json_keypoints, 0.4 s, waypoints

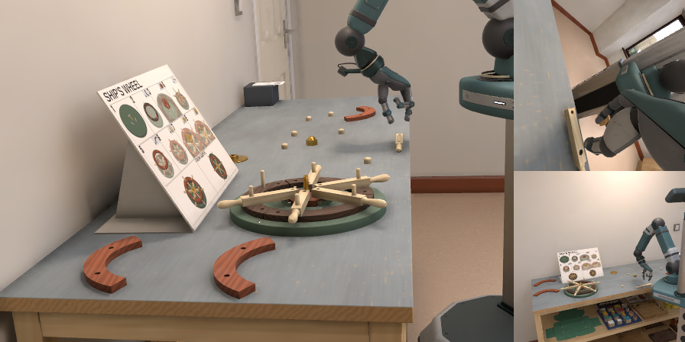R 319 -87 71, 0 26 -97, -100 -1 0, 18, tips 15 24 125, 16 70 126, 6 43 74. Base. Camera 1209 1491 417, -29 -92 -25, -95 32 -7
{"arm": {"points": [319.0, -118.7, 187.3, 338.0, -87.4, 71.5, 299.8, -87.6, 71.4], "thumb": [15.4, 23.5, 124.5], "index": [15.7, 70.1, 125.5], "middle": [6.5, 43.4, 74.4]}, "base": [0.0, 0.0, 0.000]}

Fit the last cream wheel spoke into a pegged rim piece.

{"arm": {"points": [319.9, -118.4, 132.3, 339.1, -87.1, 16.5, 300.9, -87.4, 16.4], "thumb": [15.4, 22.5, 124.5], "index": [14.7, 71.0, 125.5], "middle": [6.4, 43.5, 74.6]}}
